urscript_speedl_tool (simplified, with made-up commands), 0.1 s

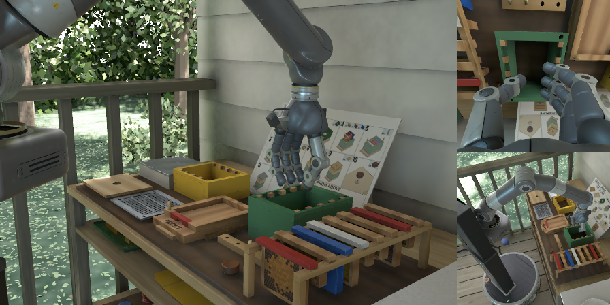R 159 291 1014, -2 100 2, -57 -3 82, 30, tips 0 -27 176, 30 25 178, 0 25 178, -30 25 178. Base. Camera 445, 0 23 97, 100 0 0

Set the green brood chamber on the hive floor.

speedl(in_tool([-0.010, -0.006, 0.041, 0.01, 0.03, -0.04]), a=5)
rq_move(205)
set_thumb([0.000, 0.000, 0.000])
set_index([0.000, 0.000, 0.000])
set_middle([0.000, 0.000, 0.000])
set_ring([0.000, 0.000, 0.000])
set_base([0.000, 0.000, 0.00])
